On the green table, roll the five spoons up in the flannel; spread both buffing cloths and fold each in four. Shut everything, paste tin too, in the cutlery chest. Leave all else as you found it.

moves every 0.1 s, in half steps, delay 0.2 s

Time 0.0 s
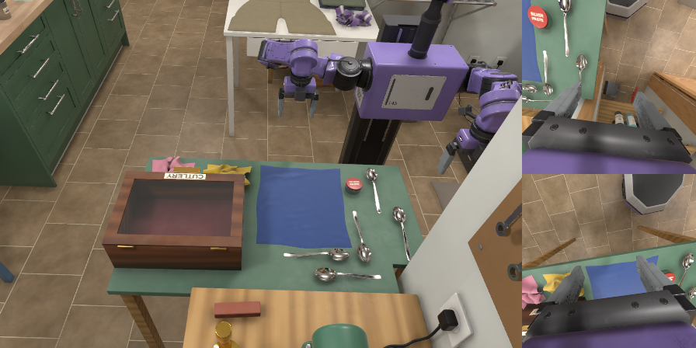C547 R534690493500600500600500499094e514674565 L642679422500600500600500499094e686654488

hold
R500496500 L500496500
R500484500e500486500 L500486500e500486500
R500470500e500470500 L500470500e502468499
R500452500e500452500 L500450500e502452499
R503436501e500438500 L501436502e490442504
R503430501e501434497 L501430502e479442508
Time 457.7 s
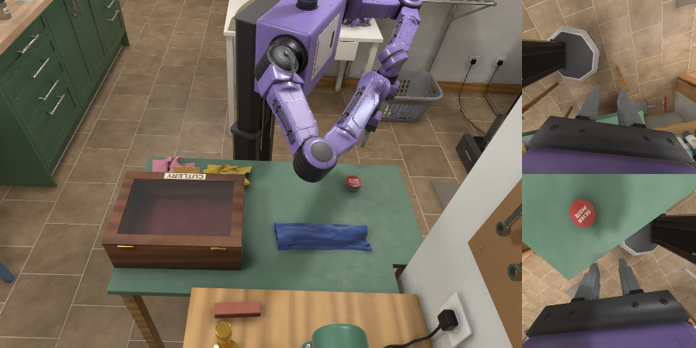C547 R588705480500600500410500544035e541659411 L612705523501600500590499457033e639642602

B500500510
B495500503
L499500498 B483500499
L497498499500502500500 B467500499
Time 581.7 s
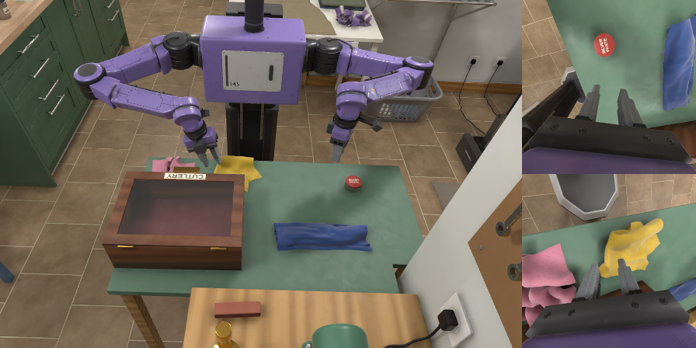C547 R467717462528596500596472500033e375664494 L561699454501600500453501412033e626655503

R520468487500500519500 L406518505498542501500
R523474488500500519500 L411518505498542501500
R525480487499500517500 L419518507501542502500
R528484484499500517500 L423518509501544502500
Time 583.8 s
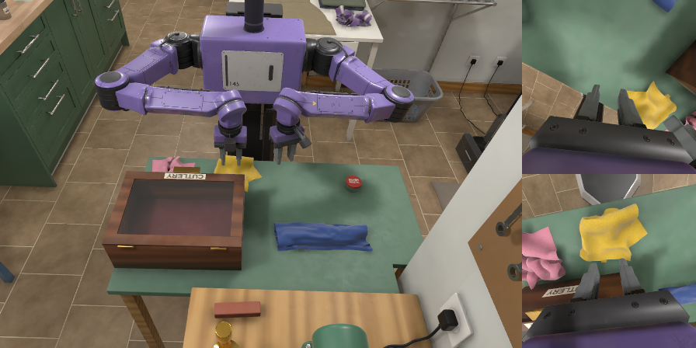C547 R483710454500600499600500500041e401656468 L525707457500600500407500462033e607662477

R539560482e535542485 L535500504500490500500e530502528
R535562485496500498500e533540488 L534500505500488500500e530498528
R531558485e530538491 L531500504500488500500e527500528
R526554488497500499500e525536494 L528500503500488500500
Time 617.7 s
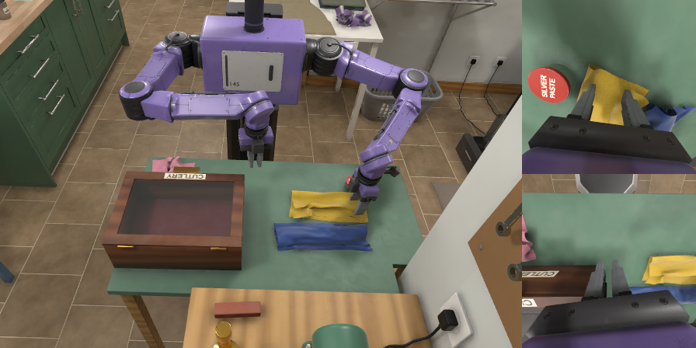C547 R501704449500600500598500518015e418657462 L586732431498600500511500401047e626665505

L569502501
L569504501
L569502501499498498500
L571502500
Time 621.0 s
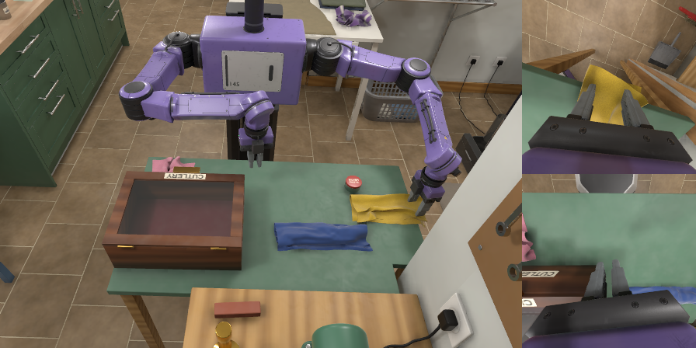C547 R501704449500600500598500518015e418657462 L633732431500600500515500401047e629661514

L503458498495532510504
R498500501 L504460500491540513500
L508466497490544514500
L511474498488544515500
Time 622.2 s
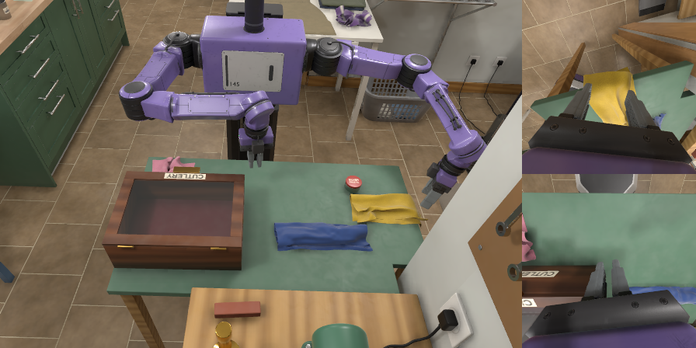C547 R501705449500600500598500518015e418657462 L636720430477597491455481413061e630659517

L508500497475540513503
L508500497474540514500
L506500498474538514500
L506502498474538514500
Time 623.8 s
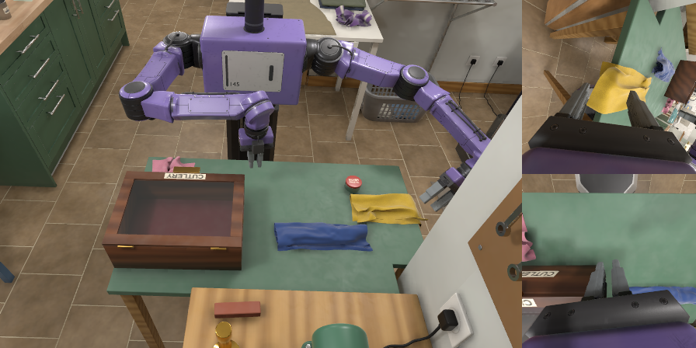C547 R501704449500600500598500518015e418657462 L639726429437574477426434491071e627667509

L502532506489508509500e477560482
L502522506
hold
hold
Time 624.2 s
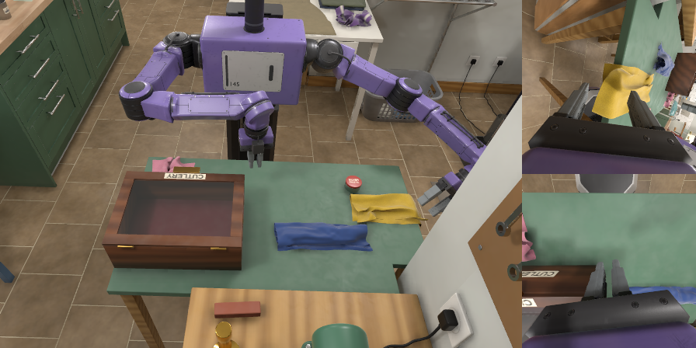C547 R501705449500600500598500518015e418657462 L639731429432569476429430499071e624677506

hold
L499500498
hold
hold
L494504499502502499506
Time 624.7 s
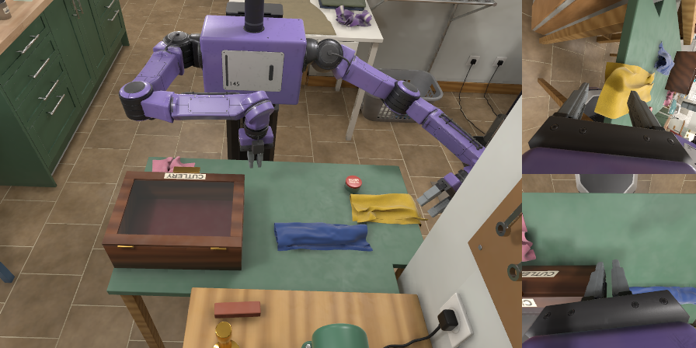C547 R501705449500600500598500518015e418657462 L639731430432569476429429499071e624678506

L490510499505506497521
L481516500509510492500
L474520500512512490500e500496488
L465518501511512491500e507488503
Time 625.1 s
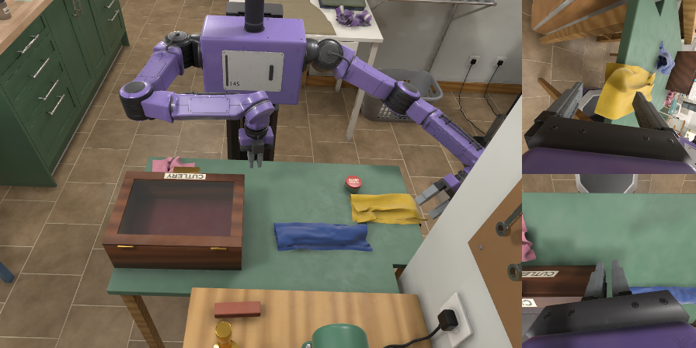C547 R501705449500600500598500518015e418657462 L638732430432570478429430500092e623678505

L461514501e512484516
L454508503
L452504502502500499496
L456500502
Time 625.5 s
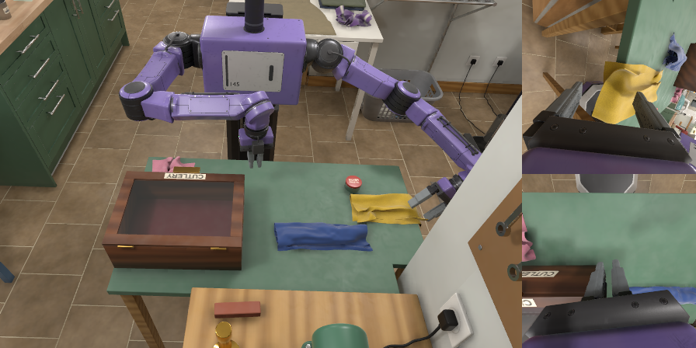C547 R501705449500600500598500518015e418657462 L633735429434574485426433500092e624676506

L465494501501500502479
L486482500
L504470500498500501490e507478500
L519466500500500500490
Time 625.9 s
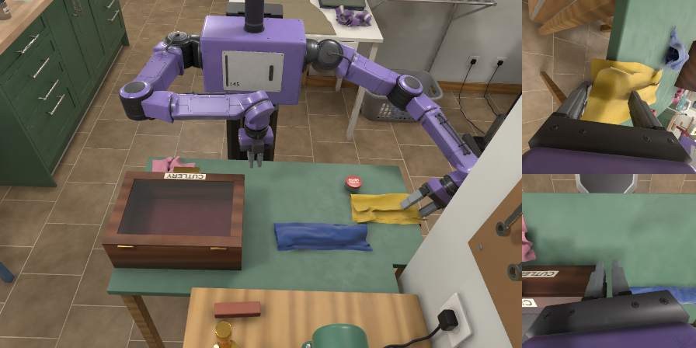C547 R501705449500600500598500518015e418657462 L627735430434574486425433500067e626674510

L523466502500500500490
L520474502500500500478
L514480500
hold
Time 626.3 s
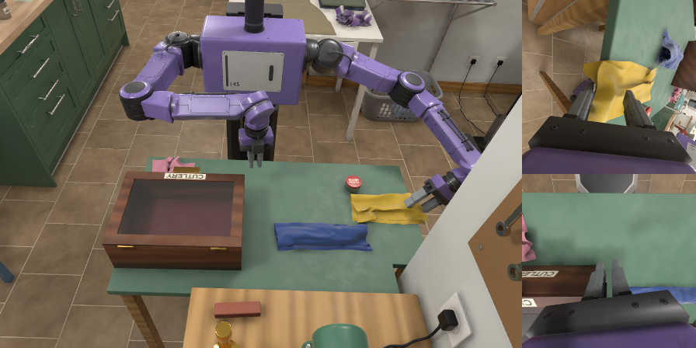C547 R501705449500600500598500518015e418657462 L629730430434574486426433500035e627671510

L504494500
hold
hold
hold
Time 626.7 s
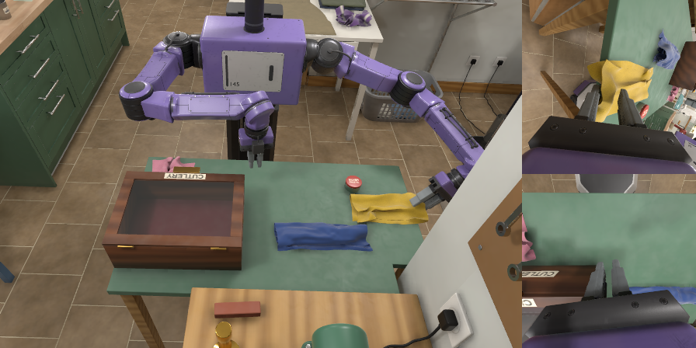C547 R501705449500600500598500518015e418657462 L631728430434574486426433500035e627671509

L503502501500500500494
L506504501500500500481
L508508502
L512510500500500500492
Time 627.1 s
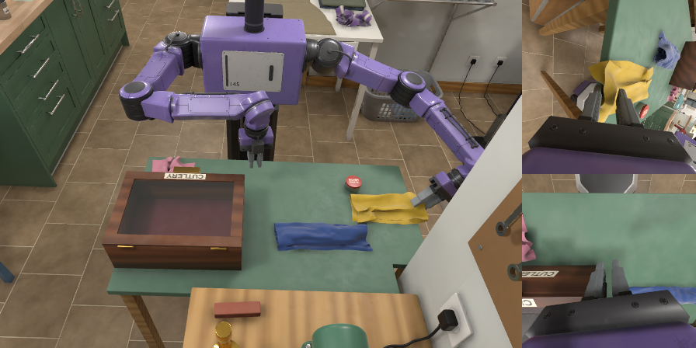C547 R501705449500600500598500518015e418657462 L631728430434574486426433500016e627671509

L512512500
L512512500500500500494
L510510501500500500494
L510508501500500500495
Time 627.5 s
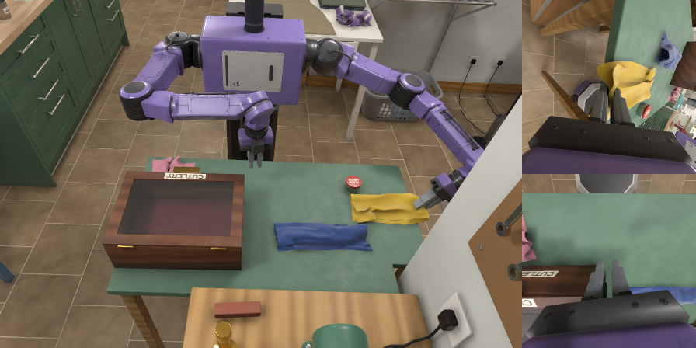C547 R501705449500600500598500518015e418657462 L633730430434574486426433500010e626672507

L507504500500500500495
L503502501500500500495
hold
hold
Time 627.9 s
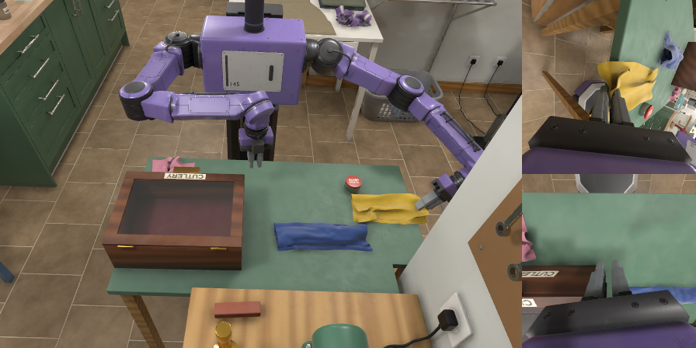C547 R501705449500600500598500518015e418657462 L634731430434573486426433500009e625673506

hold
L500490500501500494500
L497480499501500490500
L493466500503500482500
L487456501501500476500
L482450502502502470500
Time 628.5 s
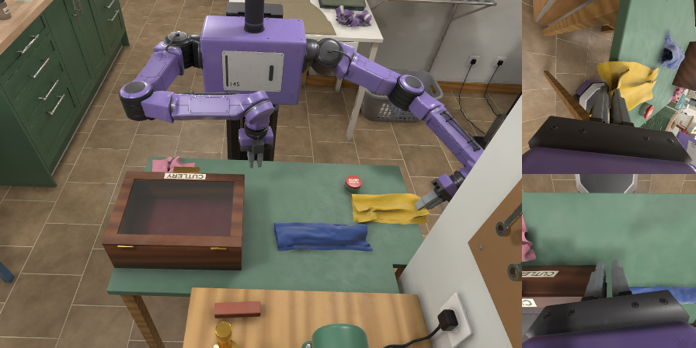C547 R501705449500600500598500518015e418657462 L634730430436576486424435500009e626671508

L478446502501502468500
L472446501502502466500
L468448502504502465500
L462450500504502462500
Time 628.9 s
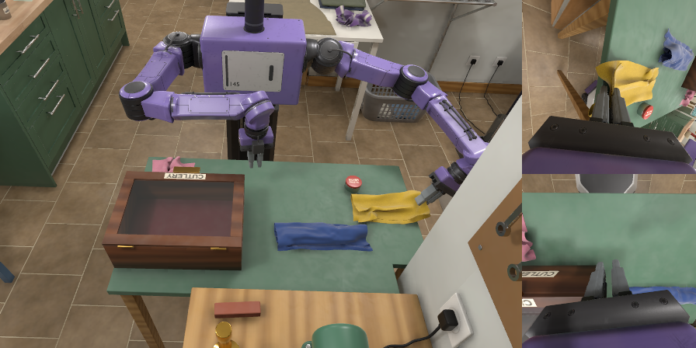C547 R501705449500600500598500518015e418657462 L631722430449585487414448500009e629664515

L459452502506502461500
L455460500503502460500
L453470501505500459500
L449480502505500459500
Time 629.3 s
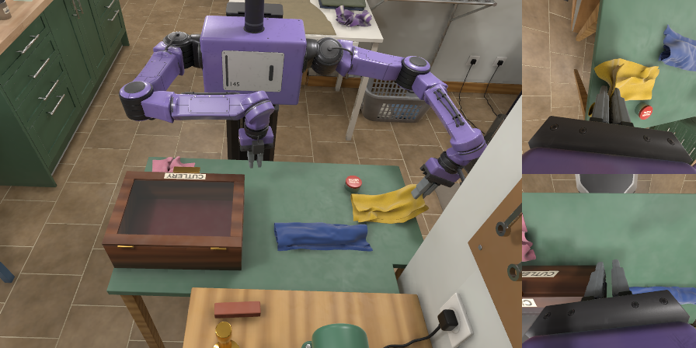C547 R501705449500600500598500518015e418657462 L625714430468594490405467500008e630660518

L448486500505500459500
L444490502505502456500
L443494500505500456500
L444498502505500456500
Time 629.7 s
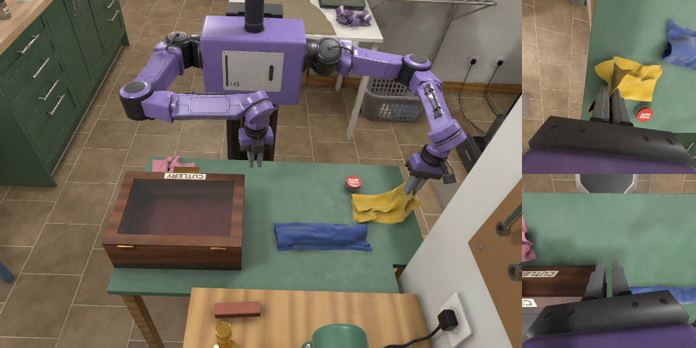C547 R501705449500600500598500518015e418657462 L618711430489599493401489499008e630660517

L444502502505500459500
L446510501504500462500
L446520501504500462500
L448530500505498463500
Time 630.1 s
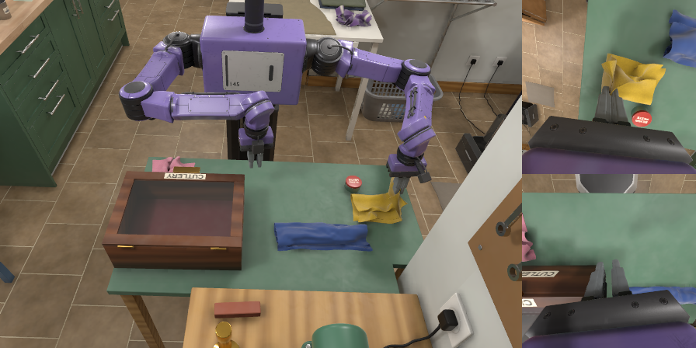C547 R501705449500600500598500518015e418657462 L609711430513599496401513500003e628663511

L449534502505498463500
L452536500504500465500
L453538501503500467500
L460538500501500471500e470530453
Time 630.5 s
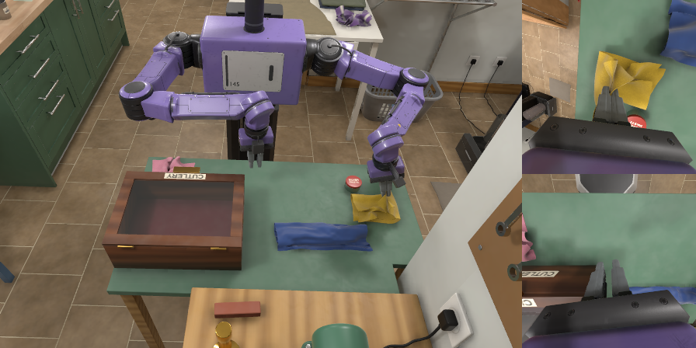C547 R501705449500600500598500518015e418657462 L601715430532595499405532499003e625667502

L465536501501500476500
L473532503502500480500
L481526503502498485500
L487516501
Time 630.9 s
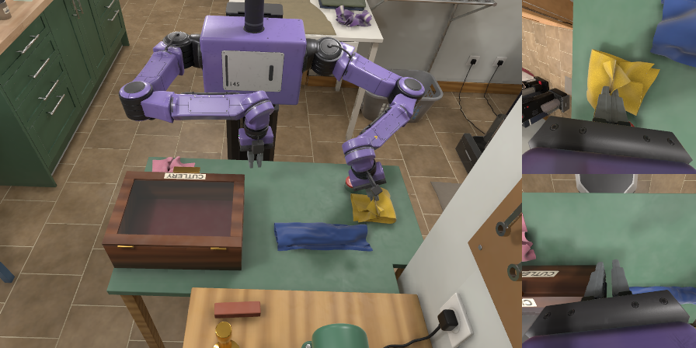C547 R501705449500600500598500518015e418657462 L594721430547588499412547500003e621671496

hold
hold
hold
hold
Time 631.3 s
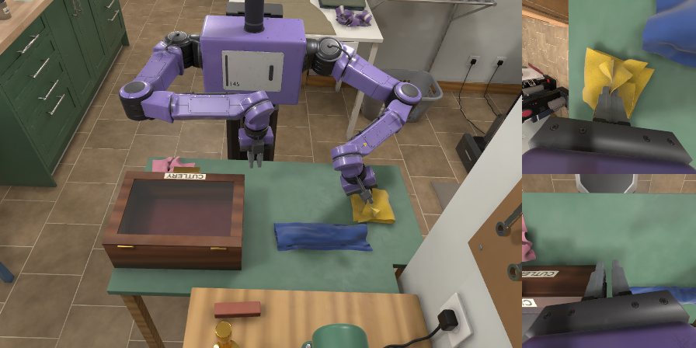C547 R501705449500600500598500518015e418657462 L592724430551586500414551500003e619672493

L498504501499500498500
L496506500500500496500
L493512500500502493500
L492514498501502490500
L490516499501502490500
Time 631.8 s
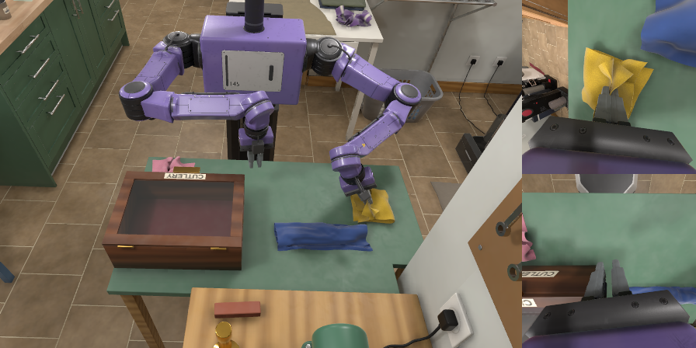C547 R501705449500600500598500518015e418657462 L592725431553585500415553500003e618672493

L493516500501500490500
L493514500499500491500
L496512500
hold
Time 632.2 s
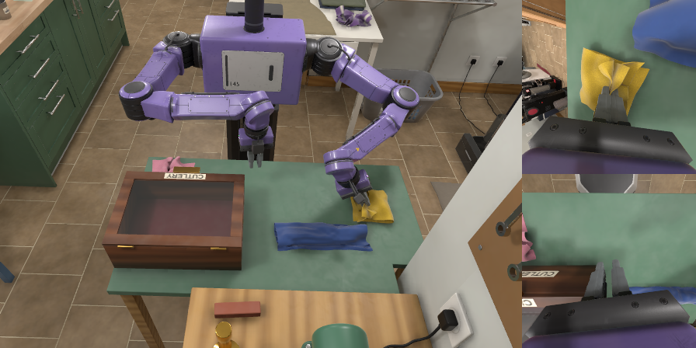C547 R501705449500600500598500518015e418657462 L590727430557582500418557500003e617673490

hold
hold
L498500501
hold
hold
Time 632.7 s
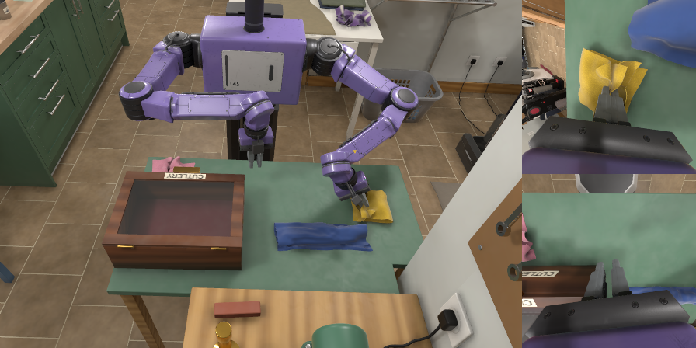C547 R501705449500600500598500518015e418657462 L590728430559581500419559500003e616674490

L494498499500500504506
L489496498500500512520
L482496497501498523500
L478496500499498532503
L477500501500498538500
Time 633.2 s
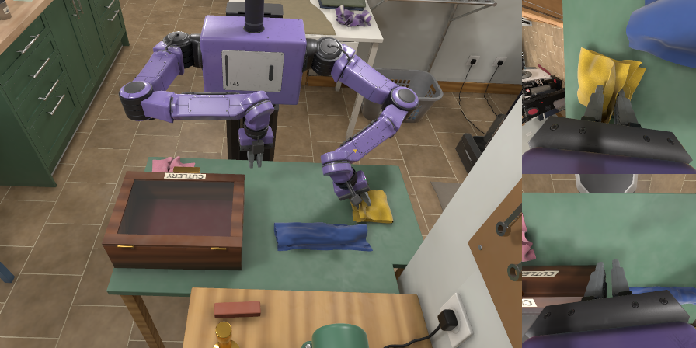C547 R501705449500600500598500518015e418657462 L589728430554584500416554500023e616673490

L477502501500500540504
L476502499499500543500
L476502499499500543503
L472502501500500545500
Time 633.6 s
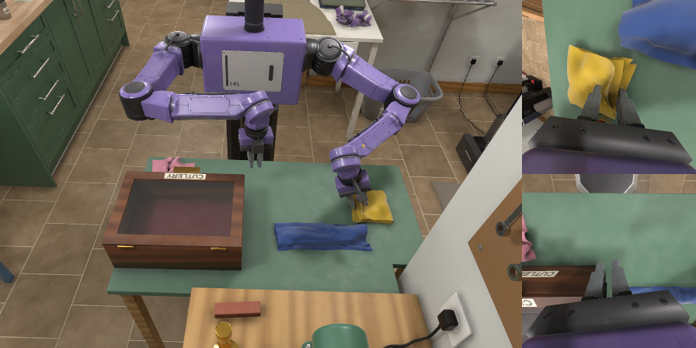C547 R501705449500600500598500518015e418657462 L585728430536593500407536499030e619673494

L469502500500500545500
L469500500499498543500
L471496499499494539506
L481484500498484527500e509500518
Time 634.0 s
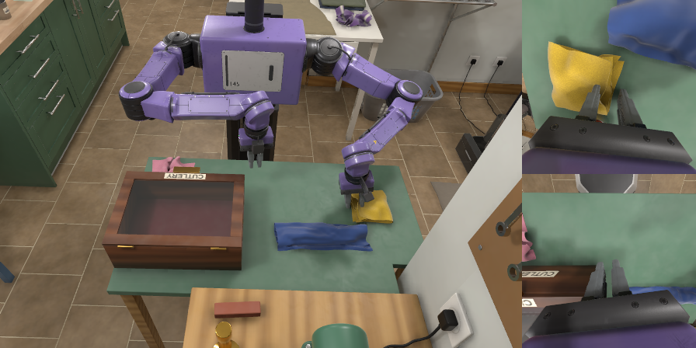C547 R501705449500600500598500518015e418657462 L580728430512599500401512499033e622672499

L493470500498472515506
L504456502499464506500
L511450502499458503503
L515452502500456500500
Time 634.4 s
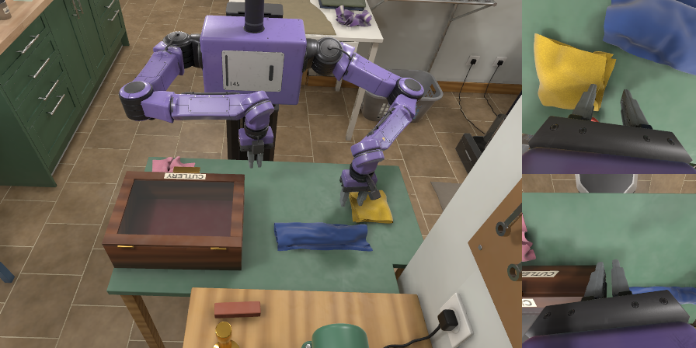C547 R501705449500600500598500518015e418657462 L578725430500600500401500487045e623671501

L517462501500456500504
L520470502500456500500
L523476502500458500503
L526480500500458500500
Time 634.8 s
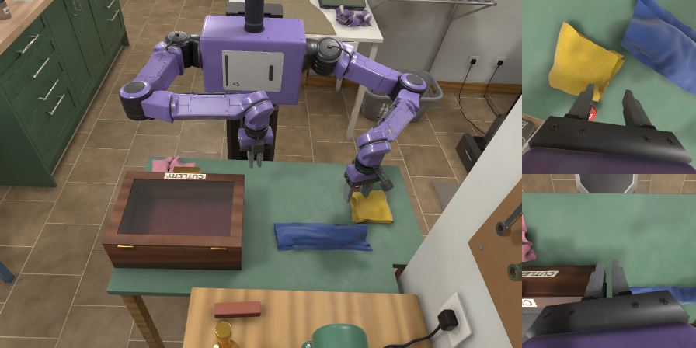C547 R501705449500600500598500518015e418657462 L581718431500600500407500464052e625668502

L529482501500458500504
L532484501500456500500
L533486500500456500500
L533488500500460500500
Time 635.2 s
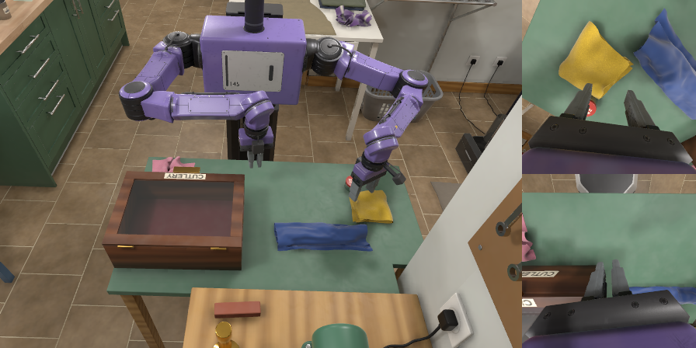C547 R501705449500600500598500518015e418657462 L585715431500600500418500443059e626665504

L533492500500464500504
L527496502502470499500
L522498500500478500500
L513498499500486500500
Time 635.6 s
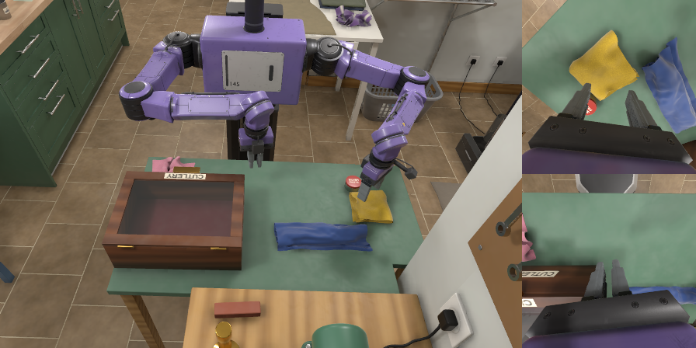C547 R501705449500600500598500518015e418657462 L590714431500600500431500427063e627663506

hold
hold
hold
hold
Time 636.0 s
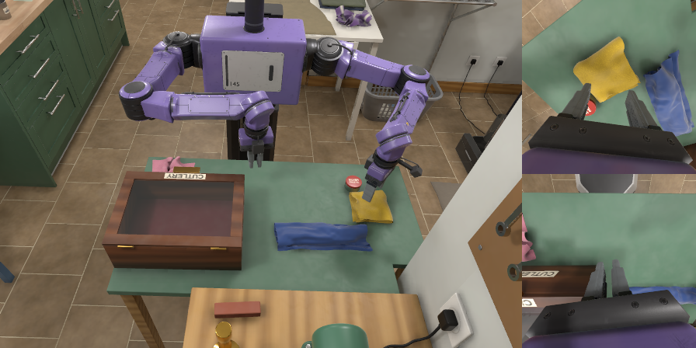C547 R501705449500600500598500518015e418657462 L592713431500600500436500423063e627663507

L504508502
L508518505500504500500
L513532506502506499500e502514511
L513542506500510500500e502514511
L515552505500510500500
L512556504500510500500
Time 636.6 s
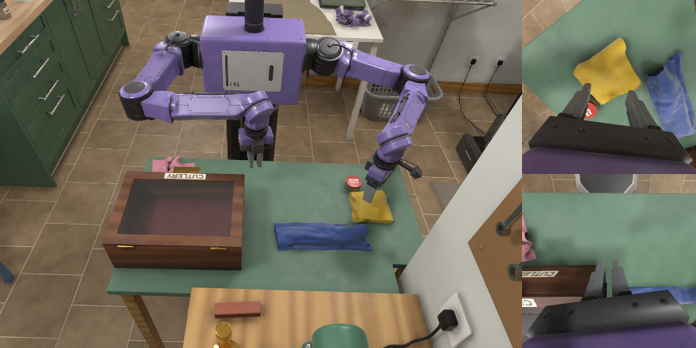C547 R501705449500600500598500518015e418657462 L593716431500600500434500424063e627664508

L508554502500508500500
L504550502500506500500
L501540502500504500500
L500532500
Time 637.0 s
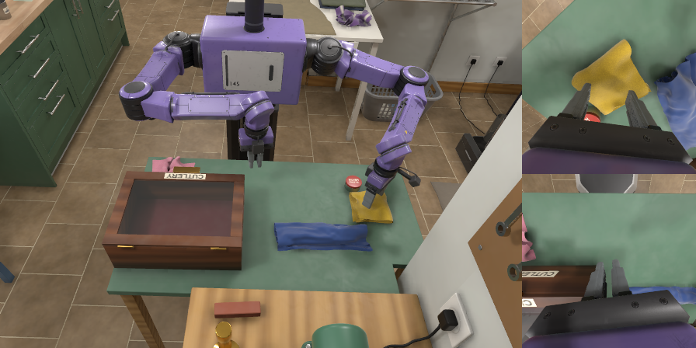C547 R501705449500600500598500518015e418657462 L595725432500600500431500428063e627666509

L500520500
hold
hold
hold
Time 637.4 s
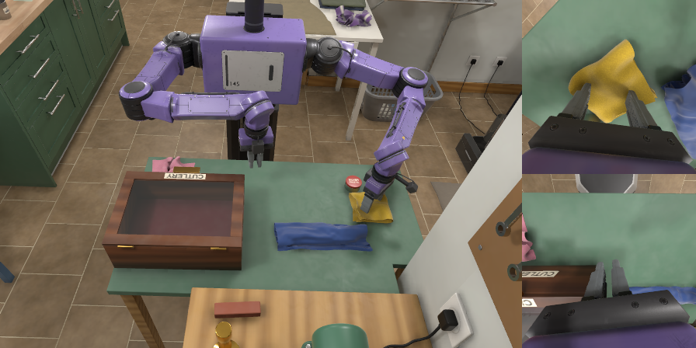C547 R501705449500600500598500518015e418657462 L595730432500600500430500429063e627667509

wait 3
L500502500
hold
L503502501
L512502500500498500500
L525502498500496500500
L546502497500492500500
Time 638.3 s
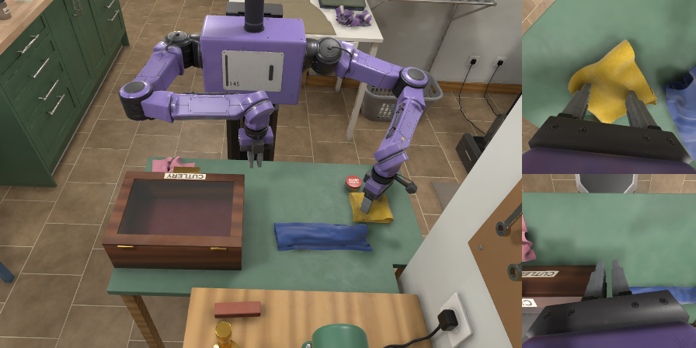C547 R501705449500600500598500518015e418657462 L595730432500600500430500429063e627667509

L557502497500488500500
L557502497500480500500
L549502499500472500500
L538502500500464500500
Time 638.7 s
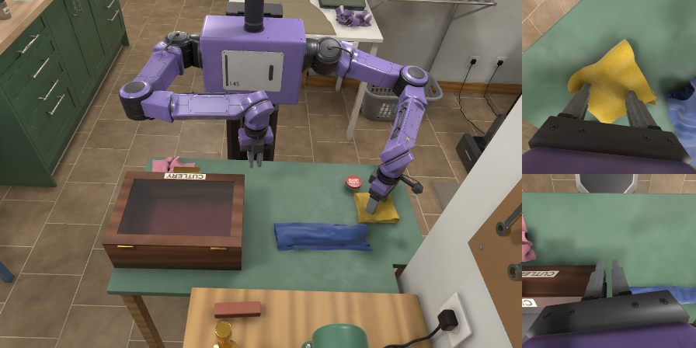C547 R501705449500600500598500518015e418657462 L602730431500600500433500426063e628666511

L530502502500456500500
L525502503500452500500
L522502505500450500500
L519502507500448500500
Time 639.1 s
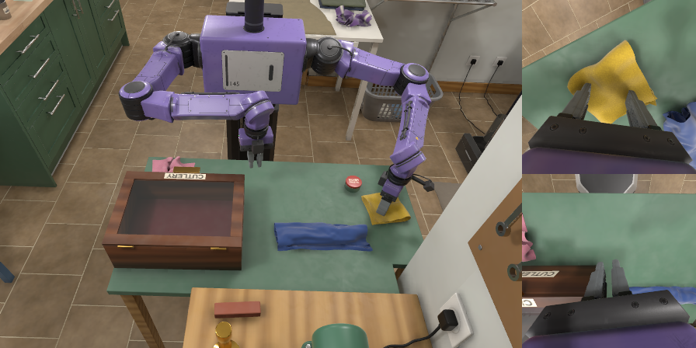C547 R501705449500600500598500518015e418657462 L608731431500600500449500414063e629664512

L516502506500448500500
L513502509500448500500
L513502509500450500500
L511504510500450500500
